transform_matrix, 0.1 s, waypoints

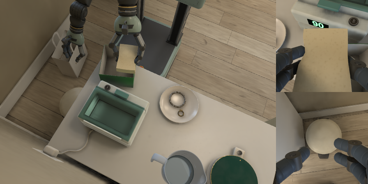R 569 -181 819, 50 -5 -87, -10 -100 0, 34, tips 0 -26 146, 12 25 147, -12 25 147. L 596 143 1104, 56 29 -77, 34 -93 -10, 51, tips 0 37 146, 12 -31 147, -12 -31 147. Camera 951 328 1797, -34 -13 -93, -43 90 3
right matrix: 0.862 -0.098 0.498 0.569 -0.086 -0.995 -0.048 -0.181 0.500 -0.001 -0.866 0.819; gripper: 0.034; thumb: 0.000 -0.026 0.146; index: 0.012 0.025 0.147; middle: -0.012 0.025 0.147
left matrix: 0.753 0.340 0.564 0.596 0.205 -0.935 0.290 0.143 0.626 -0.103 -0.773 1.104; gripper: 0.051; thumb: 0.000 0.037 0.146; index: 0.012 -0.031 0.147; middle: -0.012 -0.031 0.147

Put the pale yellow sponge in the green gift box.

right matrix: 0.862 -0.099 0.498 0.569 -0.086 -0.995 -0.048 -0.181 0.500 -0.001 -0.866 0.819; gripper: 0.035; thumb: 0.000 -0.027 0.146
left matrix: 0.751 0.352 0.560 0.602 0.215 -0.930 0.297 0.107 0.625 -0.103 -0.774 1.084; gripper: 0.036; thumb: 0.000 0.033 0.145; index: 0.012 -0.028 0.146; middle: -0.012 -0.028 0.147
